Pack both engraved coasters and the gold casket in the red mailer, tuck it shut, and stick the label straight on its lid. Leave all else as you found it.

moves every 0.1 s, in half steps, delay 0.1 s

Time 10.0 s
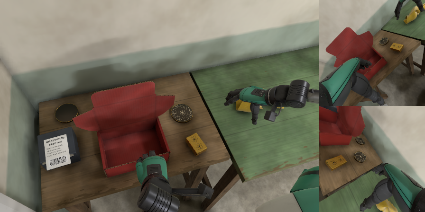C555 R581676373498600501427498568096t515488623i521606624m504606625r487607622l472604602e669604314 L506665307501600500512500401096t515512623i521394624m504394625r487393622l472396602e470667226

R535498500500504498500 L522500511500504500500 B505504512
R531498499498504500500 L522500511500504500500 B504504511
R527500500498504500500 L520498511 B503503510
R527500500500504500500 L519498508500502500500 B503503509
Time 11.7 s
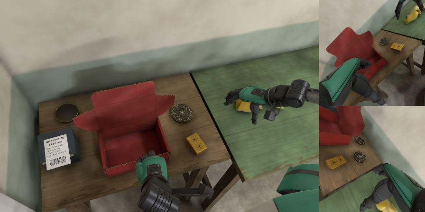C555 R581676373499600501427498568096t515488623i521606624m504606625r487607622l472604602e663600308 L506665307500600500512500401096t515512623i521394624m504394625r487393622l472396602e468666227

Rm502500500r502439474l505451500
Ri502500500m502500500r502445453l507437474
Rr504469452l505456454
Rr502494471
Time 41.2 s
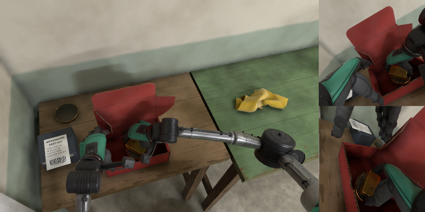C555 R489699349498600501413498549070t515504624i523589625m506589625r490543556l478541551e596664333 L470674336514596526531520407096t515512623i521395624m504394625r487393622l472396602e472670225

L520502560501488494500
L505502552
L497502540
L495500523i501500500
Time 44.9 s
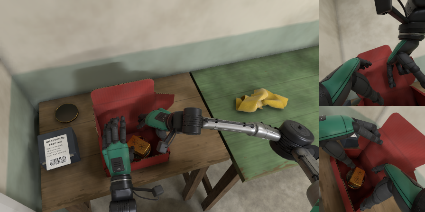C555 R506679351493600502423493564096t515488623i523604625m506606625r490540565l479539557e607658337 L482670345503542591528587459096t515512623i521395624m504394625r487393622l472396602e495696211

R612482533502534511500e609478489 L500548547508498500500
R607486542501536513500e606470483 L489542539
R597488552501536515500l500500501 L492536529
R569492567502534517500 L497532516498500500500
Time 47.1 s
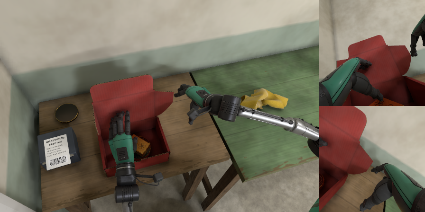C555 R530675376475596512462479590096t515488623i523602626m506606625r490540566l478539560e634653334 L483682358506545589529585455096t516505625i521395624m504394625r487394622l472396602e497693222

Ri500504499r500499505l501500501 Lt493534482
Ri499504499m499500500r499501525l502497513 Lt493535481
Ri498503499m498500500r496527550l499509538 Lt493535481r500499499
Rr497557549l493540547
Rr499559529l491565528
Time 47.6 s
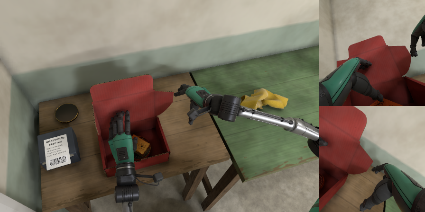C555 R530675376475596512462479590096t515488623i522605624m505606625r489542594l480536576e634653334 L483682358506545589529585456096t516506625i521395624m504394625r488393622l472396602e497693222

Rr500542506l494555505
Rr501516498l499527495
Rr500508498l501508497 Lt493533482r500499500
R485500495r500504499l500504498
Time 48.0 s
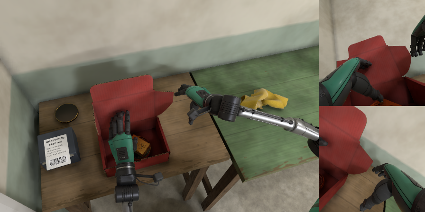C555 R530675376475596512462479590096t515488623i521605624m504606625r488603622l472601604e634653334 L483682358506545589529585456096t516507625i521395624m504394625r488393621l472396602e497693222

R464500480 Lt493533482
R459498462 Lt493534482
R479496448500500498500 Lt493533482
R496494436
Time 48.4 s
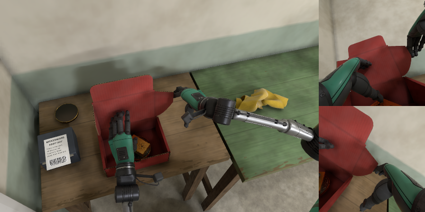C555 R526674371476596512463479590096t515488623i518605624m504606625r488607621l472604602e629656335 L483682358506545589529585456096t515508624i521395624m504394625r488393622l472396602e497693222

R497496432
R488498434e493500503
R477498436i503500500
R464498441 Lt494532482
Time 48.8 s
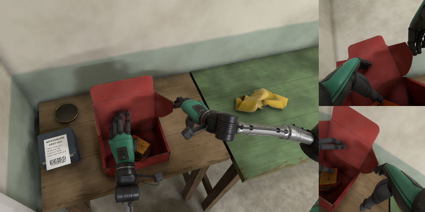C555 R525673357476596512462479590096t515488623i520606624m504606625r488607621l472605602e627656335 L483682358506545589529585456096t515508624i521395624m504394625r488393622l472396602e497693222

R452500448
R439500462498502502500
R428502474497508503500 Lt494533482r499499500
R423502489497514505500
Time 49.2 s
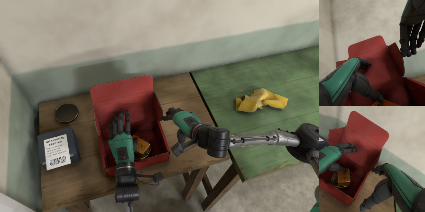C555 R516673347475596512464479591096t515487623i521604625m504606625r488607621l472605602e613661335 L483682358505544589528585456096t515509624i521395624m504394625r488393622l472396602e497693222

R421504503496516507500i502503499
R428506519498516508500e429502495
R435506533498514508500i501505498 Lr499500500
R450506540499512506500
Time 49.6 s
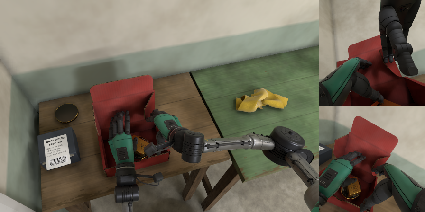C555 R502673347473595513474480594096t515488623i522604625m504606625r488607621l472605602e600662334 L483682358506545589528585456096t516508624i521395624m504394625r488392622l472396602e497693222

R464506541
R480504534i501505498 Lt494533482
R491502523i501506498 Lt494532482
R495502511
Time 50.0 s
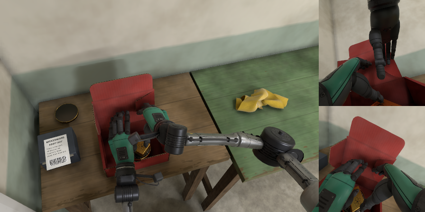C555 R494674354471595513479480596096t515488623i521603625m504606625r488607621l472605602e594662333 L483682358506545589529585456096t516508624i521395624m504394625r487393622l472396602e497693222

Ri500507497 Lt494531483
R509500486500494498500i500506497
R531496454501486494500
R549492425504480491500i500506498e543498508
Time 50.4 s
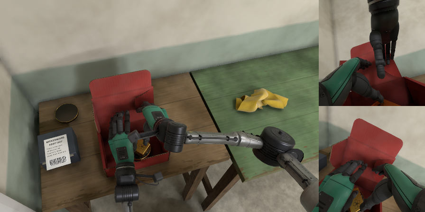C555 R495673353471595513477480595096t515488623i522605624m504606625r488607621l472605602e596662334 L482682358506545589529585456096t516508624i521395624m504394625r487393622l472396602e497693222

R556490412505476489500e545494508 Lt493530484r501501500
R547494428503480488500
R522500464500488492500i499498501
R504502491i499496502
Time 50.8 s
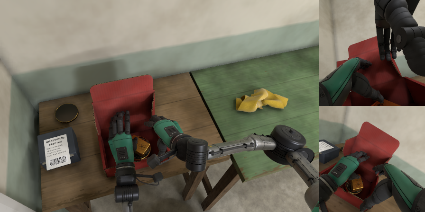C555 R506671338475596513462478590096t515488623i522611622m504606625r488607621l472605602e603662335 L483682358506545589528585456096t516508624i521395624m504394625r488393622l472396602e497693222

Lt493530485
Ri500497501
Lt493529485
Lr499500500
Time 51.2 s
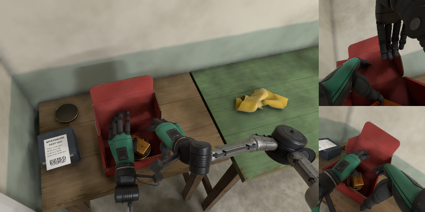C555 R506672337476596512461479590096t515488623i521604625m504606625r488607621l472605602e603661335 L483682357506545589529585455096t516508624i521395624m504394625r488393622l472396602e497693221

hold
Lr499499500
Lt493530485
R487484501t500505501i500496500m500494500r500494500l501496502 Lt493530484
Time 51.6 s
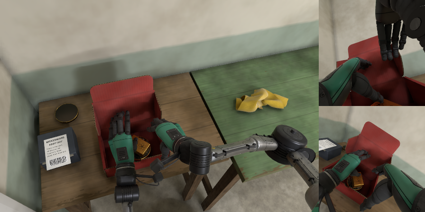C555 R506672337476596512461479590096t515488623i521603625m504606625r488607621l472605602e603661335 L483682357506545589529585455096t516508624i521395624m504394625r488394622l472396602e497693221

R469452499t500511501i500490500m500489500r500488500l501492504
R451420499502502500500t500513501i500491500m500488500r500487500l500492504 Lt493531484
R444406502502502498500t500513500m500488500r500488500
R443400508504502499500t500513500i500493499m500488500r500487500l500494503e420440499 Lt493531483
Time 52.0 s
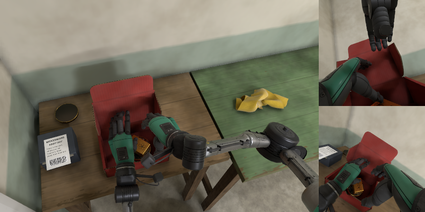C555 R500660337476596513462479590079t515499624i521592626m504595625r488594621l472597606e595658335 L483682357506545589529585455096t515508624i521395624m504394625r487394622l472396602e497693221

R444398514504502499500t500513500i500490500m500488500r500488500l501491503e427432496
R446396521504502499500t500507500i500489500m500494500r500495500l501489502 Lt493532482
R449398528504502499500t500505500i500496500m500495500r500495500 Lr500498499
R451400536506502501500i500496500m500497500l500495500
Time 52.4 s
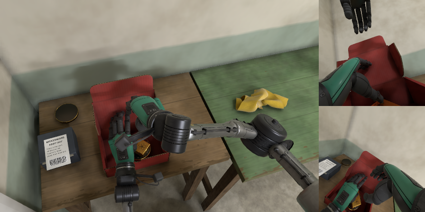C555 R488636341478596516463476590054t515512624i521581626m504583625r488582621l473584609e576641333 L483682358506545589529585456096t515509624i521395624m504394625r487394622l472396602e497693222

R453406547508504502500t500504500i500499500m500498500
R456412560510506500500t499500500i500498500m500498500r500499500 Lt493531483
R459420573511506498500t500504500i500497500m500498500l500499500
R464438588513508497500t500499500i500499500m500499500
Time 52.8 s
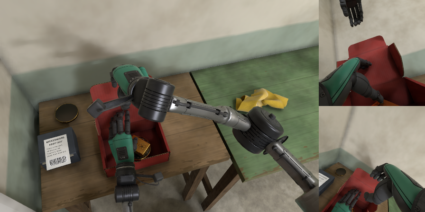C555 R480619350479595521466472590050t515515624i521580626m504580625r488580621l473583609e569631330 L483682358506545589529585456096t515509624i521395624m504394625r487393621l472396602e497693222

R469462602515508497500
R476496609515510495500 Lt493531484
R482530609515510495500e490490490 Lt493530484
R489562598515510495500 Lr500500501
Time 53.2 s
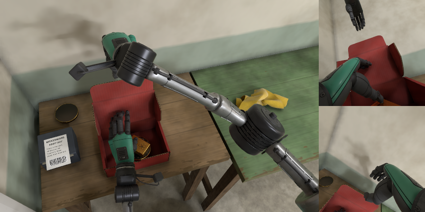C555 R474613369484594530470466589050t515514624i521579626m504579625r488580621l473582609e563620324 L483682357506545589529585456096t516508624i521395624m504394625r487392621l472396602e497693222

R494582581513508497500
R499590561509504498500 Lr500501501
R501580543504502499500 Lt493530484
R502558527502502498500
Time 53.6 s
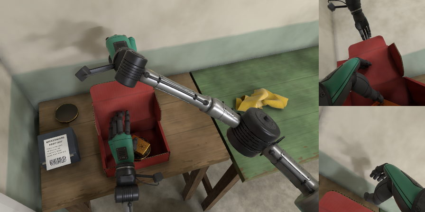C555 R474628384488592538473460588050t515514624i521579626m504579625r488580621l473582609e563625325 L483682357506545589529585456096t516509624i521395624m504394625r487392622l472396602e497693222

hold
R497510505 Lt493529485
R497502503 Lr501501500
hold
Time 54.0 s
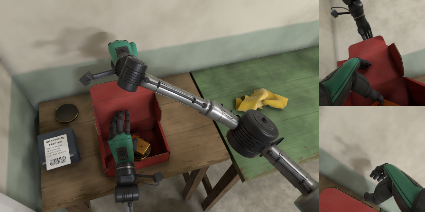C555 R474633386488592539473460588050t515514624i521579626m504579625r488580621l473582609e564629326 L483682357506545589529585456096t516508624i521395624m504394625r487393622l472396602e497693222

Lt495529485r500501499
hold
R497506503 Lt493529485
Lt493529484
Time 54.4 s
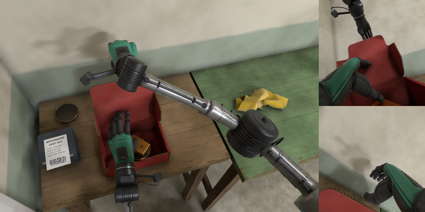C555 R474633386488591539473460588050t515514624i521579626m504579625r488580621l473582609e564629326 L483682357506545589529585455096t516508624i521395624m504394625r488394621l472396602e497693221

Lt493530484
hold
Lt493531483r500499501
R500502500
R507502479 Lt492531483
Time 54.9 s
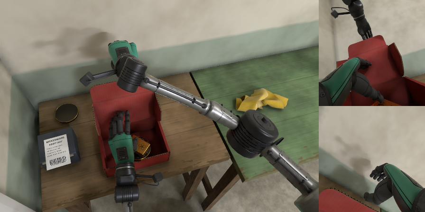C555 R474633386488591539473460588050t515514624i521579626m504579625r488580621l473582609e564629326 L483682357506545589529585455096t516508624i521395624m504394625r488393622l472396602e497693221

R516502454
R516504448498500500500e527514518 Lt492530484
R512508454496500499500 Lt492529484r499499499
R510514457492500498500t499497500
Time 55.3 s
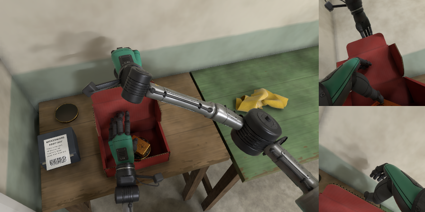C555 R478633376488592538474460588047t516517624i521579626m504579625r488580621l473582609e569632329 L483682357505544589529585456096t516509624i521395624m504394625r488394622l472396602e497693221

R510520455488500497500 Lt492528485
R509530459489500495500t499495500 Lr499497499
R507536467489500495500t499494500
R506544475489500495500t499493500 Lm500498500r498496499
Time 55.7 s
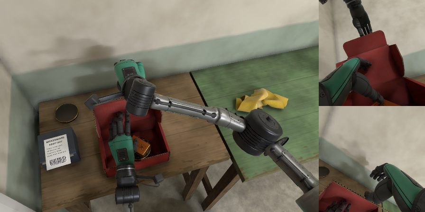C555 R480637366490594532473466590046t515518624i521579626m504579625r488580621l473582609e570635330 L483682356505544590529585456096t515510624i521395624m504394625r488395622l472396602e497693221

R504548480491500496500
R503548488491500496500t500491501 Lr498496499
R499548496489500495500 Lt496509496i500503501m500503500r499502500l500502501
R497544503489500495500t499489501 Lt499497500i500508501m500509500r499508500l500506503
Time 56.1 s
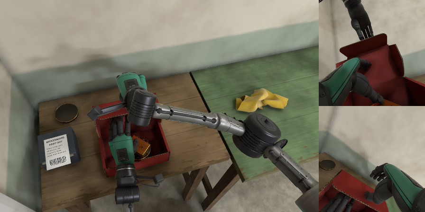C555 R482644363492596527472472592046t515518624i521579626m504579625r488580621l473582609e571639330 L483682356505544589529585456096t515510624i521395624m504394625r488395622l472396602e497693221

R497540505491500496500t499490500 Lt499495501i500511501m500512501r500511500l500508504
R496534509492500498500 Lm500506500r500506501
R495528511494500499500 Lt498503498i500501498m500504500r500504500
R498518510 Li500500499
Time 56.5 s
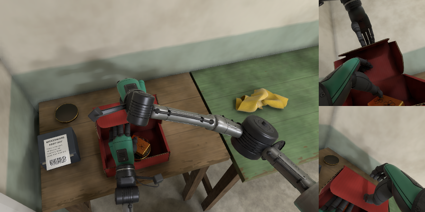C555 R481651363493598520472479594054t514510624i521579626m504579625r488580621l473582609e571641330 L482684357505546589529584455077t518498627i521407626m504404625r488404622l472404606e497693221

Rt501499500 Lt497510498i500499500m500501500r499502500
R499506506t501500500 Lt497502500i500505501m500503500
Rt501502501 L499510504t498493500i500508500m500504500
Rt501503501 Lt498488499i500511500m500506500
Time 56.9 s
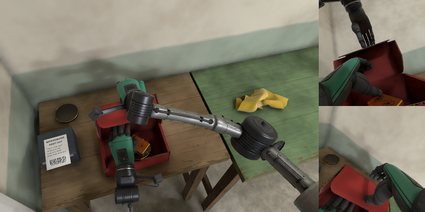C555 R481652363494598520472480594055t515509624i521579626m504579625r488580621l473582609e571642330 L483685357505546588528584454070t517494627i521410626m504408625r488406621l472404606e497693221

Lt499488499
Rt501503500 Lt499511498i500493500m500496500l501501501
hold
Ll500501500
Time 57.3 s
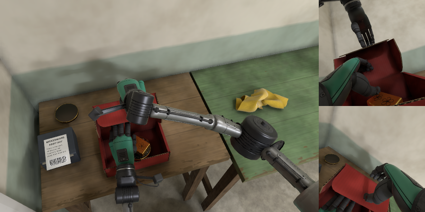C555 R481652363494598519472480594051t515513625i521579626m504579625r488580621l473582609e571642330 L482685357505546588528584454069t516492625i521409626m504407625r488406621l473405607e497693221

Rt501502500
R499504504500500500500 L500504498t499503499i500501500m500503500r500502500l500502501
R497506505492500498500 L503490488502500500500t499497499i500506499m500508500r500508500l500506501
R494508507482498496500t501502499e491486496 L508474475506498501500t499492499i500510499m500512500r500512500
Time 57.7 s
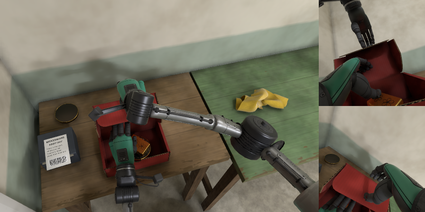C555 R481652363494598517471482594051t515514625i521579626m504579625r488580621l473582609e570642330 L483685357505546589528584454070t515494625i521409626m504409625r487409622l473410609e497694220

R497510503479498493500 L516464454514496503500t500496500i500511500m500511500r500511500l500505500
R500512498481500494500 L523466433516496502500t500496500i500506500m500505500r500505500l499505500
R502512492486500497500 L525464413514496501500t501500500i500501500m501500500r500503500
R502510490492500498500 L526458403508498500500t501492500i500503500m500501500r500501500
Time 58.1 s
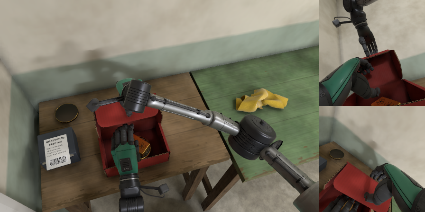C555 R481654362498600504470496595050t515515624i521579626m504579625r488580621l473582609e568639329 L487677344502538593528589463054t515488624i521419625m504418625r487419622l472418609e504700210

R504512482 L527460397t500498500i500502500m500502500
R506516475 L522468400502500500500t500495500i500504500r500504500l500504500
R509522469 L480488424497494505500t499500500i500501500r500502500l501502500
R512526466t502500501 L430508456492490510500t500496500i500506500m500506500r500505500l501505500
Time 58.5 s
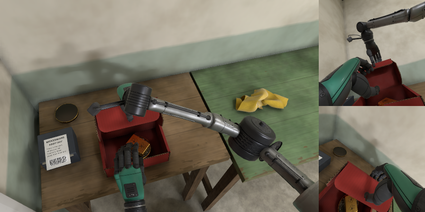C555 R483657357499600502470497595049t515515624i521579626m504579625r488580621l473582609e570642329 L490671325500537593527589464048t515484624i521422625m504420625r488422622l472421609e508703193

R510532463 L397520477489486514500t500496500i500505500m500510500r500505500l500505500
R509540461 L387524483489486514500t500496500m500505500r500505500
R511542461504502501500 L389524484489486514500t500496500i500504500m500505500r500505500l500505500
R512542464508502502500 L391524484489488514500t500496500i500504500m500503500
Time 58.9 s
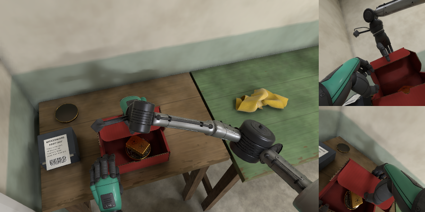C555 R485663350498600503470496595051t515514625i521580626m504580625r488580621l473582609e572648330 L467675320487544589522589460037t515480624i521427625m504428625r488428622l472426609e496698188

R510542463518500504500 L390526486491488512500t500496500i500504500
R510542465527500508500t500502500m499499500e525528506 L390528488492490510500t500493499i500503500
R509542467535500510500t500502500m499500500r500499500l500499500 L393530493492490510500t500499500i500501500
R508542471537500510500t500507500i500497500m500499500r500495500l500495500 L399528494492490510500
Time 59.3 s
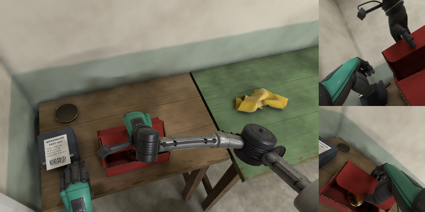C555 R487670344494598517471482594054t516511625i521581626m504581625r488580621l473582609e576653330 L447680317478547585519588456028t515474624i521431625m504431625r488430622l473428609e487693186

R508542475537500510500t500510499i500496500m500498500 L413524495494492509500
R507544477537500510500r500499500 L431520497494492507500
R506544481535500510500 L459512499
R504540482531500509500t500506500r500499500 L485504501498498502500
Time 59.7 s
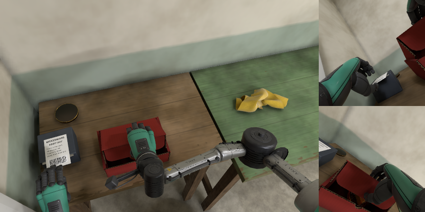C555 R488678339486588545474453584051t515514624i521580626m504580625r488578622l473577609e580659330 L430685316470549582516587453030t515476624i521431625m504431625r488430622l473428609e478687188

R503526486509500504500t500501500i500499500m500499500r500499500 L498500500
R503510488484498497500t500498500i500501500m500501500r500499500l500501500
R503500488469498491500t500498500i500501500m500501500r500501500l500502500
R505500487467500491500t500499500i500501500m500502500r500502500l500503500
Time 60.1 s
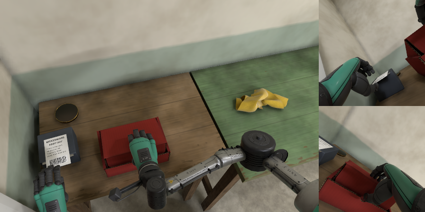C555 R489681337487590541473457586056t515511624i520582626m504583626r487579622l473578609e580661329 L429685316470550581516587453030t515476624i521431625m504431625r488430622l473428609e478686187

R505506485467500491500t500498500i500501500m500501500r500503500l500503500e494498499
R506512483469500491500t500496500i500502500m500502500r500504500l500504500
R503518484475500492500i500502500r500503500
R503524486479500493500
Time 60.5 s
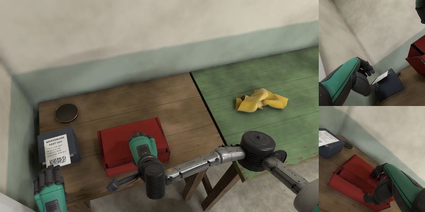C555 R490683333493597521471477593063t515508625i521585626m504588626r487583622l473582609e579662328 L429685316470550581516587453030t515476624i521431625m504431625r488430622l473428609e478686187

R502526490485500495500m500498499
R501526494
R500520498496500499500m500497500
R502514500i500499500
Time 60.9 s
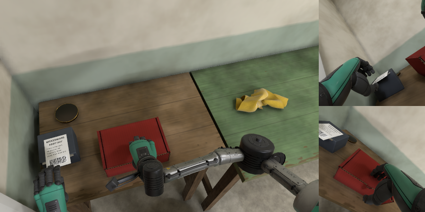C555 R490688331495599515471484594064t515508625i520586626m504587625r487583622l473583609e579663327 L429685316470550581516587453030t515476624i521431625m504431625r488430622l473428609e478686187

hold
Rm501497500
Ri500498500
R500510500
Rm500497501
hold
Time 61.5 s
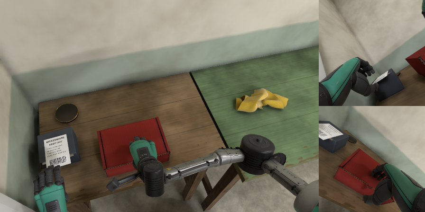C555 R490688331494599515471484594064t515508625i521586626m504586625r487583622l473583609e579664327 L429685316470550581516587453030t515476624i521431625m504431625r488430622l473428609e478687187

Ri500498500
Ri500497500m500496501 L502500500
hold
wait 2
R502498500 L494512517
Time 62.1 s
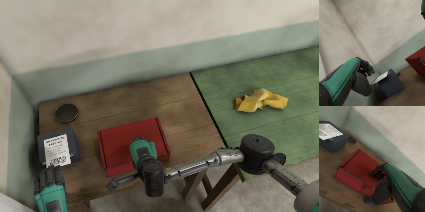C555 R490688331494599516471484594063t515508625i521585626m504586625r487583622l473583609e579664327 L430685316470550581516587453030t515476624i521431625m504431625r488430622l473428609e478687187

R503484503496498499500t500503500i500497500m500496501r500497500l500498500 L489522532
R508474520496486499500t500508500i500493500m500491500r500492500l500492500 L486524534500498500500
R514470538495472497500t500512500i500488500m500489500r500488500l500488500 L490518526t500498500i500502500m500503500r500503500l500503500
R522472548493464494500t500512500i500488500m500487500r500488500l500489500 L492510525t500497500i500501500m500501500
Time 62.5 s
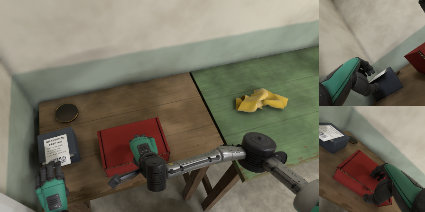C555 R492684335495599513461486591048t515514625i521577626m504578626r487576622l472575609e583662330 L427689322470550581517587453029t515476624i521431625m504431625r488430622l473429609e478687194

R523474552493462496500t500511500i500488500m500488500r500493500l500495500e561476530 L492506527t500491498i500504499m500502499r500506500l500506500
R525476555493462496500t500510500i500494500m500494500r500495500l500496500 L490504525t500496500i500504500m500504500r500504500l500504500
R524480559493462496500t500501499i500498499m500498499r500497500l500498500 L494500519t500497500r500505500l500505500
R524484559493462496500t500507498i500494499m500496499 L498498510t500499501i500503501m500504501r500505500l500505500
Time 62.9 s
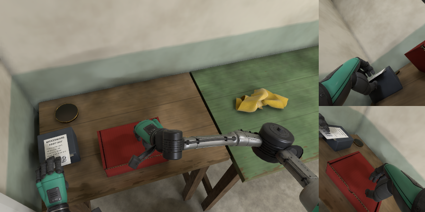C555 R496679346496600506438492578026t515526625i521567625m504567625r487567622l472568609e595658335 L425690327470550581517587453019t515470624i521435625m504435625r488436622l472435609e477686199

R524486559493464496500t499500500i500499500m500499500 Lt500498500i500504500m500505500r500505500l500505500
R523486554495464495500t500507499i500497500m500498500 L500498498t500497500i500505500m500505500r500505500l500505500
R519488551495466495500t501512497i500495498m500497499 Lt500496500i500505500m500506500r500505500l500505500
R517492545495472497500t500499500i501500500m500499500 L500496500i500505500m500505500r500505500l500505500
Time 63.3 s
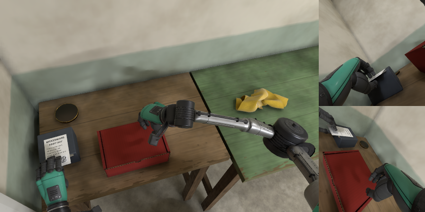C555 R501676357499600502420498560017t515532623i521563625m504564625r487566622l472568609e602655338 L425690327469550581517587453011t515467624i521440625m504441626r488443622l472441609e477686200

R513494536497478497500t500496502i500503501m500501501 Lt500496500i500505500m500505500r500505500l500505500
R508496520498486500500 L500496500t499496500i500506500m500506500r500505500l500504500
R502498509t500498501m500501500 Lt499496500i500505500m500505500
L498498498t500496500i500505499m500501499
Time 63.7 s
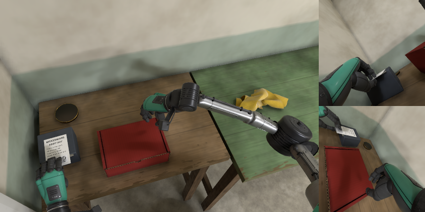C555 R502675362499600499414500550022t515528625i521565626m504565626r487566622l472568609e604654338 L425689327469550581517587453002t515463624i521446626m504446626r487448622l472446609e477686200

L498498498t501495498m500502498r500504500l500504500
Lt501488495i500506497m500504497
L500500500t502482492i499510495m500506497r501504498
Lt502481493r501505498
